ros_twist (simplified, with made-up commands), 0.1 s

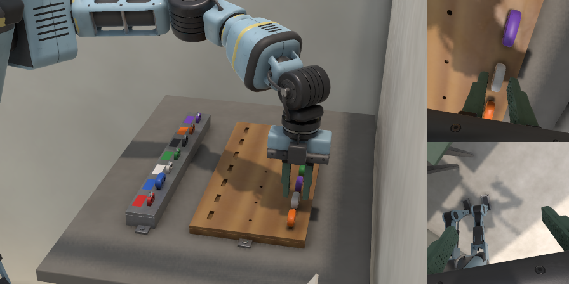R 331 -320 332, 0 0 -100, 0 -100 0, 110. L 611 461 55, 0 0 -100, 83 55 0, 26. Base. Camera 1327 -462 720, -64 63 -44, 70 72 1

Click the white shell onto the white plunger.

right_twist: {linear: {x: 0.000, y: 0.000, z: 0.000}, angular: {x: 0.00, y: 0.00, z: 0.00}}
right_gripper: {position: 0.110}
left_twist: {linear: {x: 0.006, y: 0.005, z: -0.032}, angular: {x: 0.00, y: 0.00, z: 0.00}}
left_gripper: {position: 0.026}
cmd_vel: {linear: {x: 0.000, y: 0.000}, angular: {z: 0.00}}
